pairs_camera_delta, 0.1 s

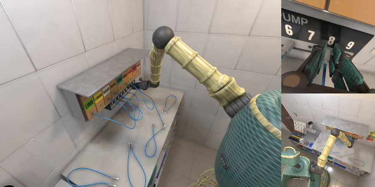R -62 -68 1274, -79 10 61, 49 -51 71, 16. Base. Camera 919, -2 -82 -57

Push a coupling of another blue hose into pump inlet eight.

position x=+2 y=+0 z=-1 rotation rx=+0.2 ry=-0.4 rz=+0.5 grip=+26 | base forward=+0 left=+0 turn_left=+0.0
